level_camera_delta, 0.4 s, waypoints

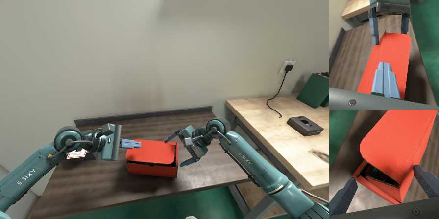R 43 470 355, -62 77 13, -56 -56 62, 100. L -99 397 330, 79 52 32, 1 51 -86, 0. Base. Head 10 36. Camera 616, 0 59 81, 100 0 0

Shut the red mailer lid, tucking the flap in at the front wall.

R500500500501499500499 L569520477476476495500 B500500500
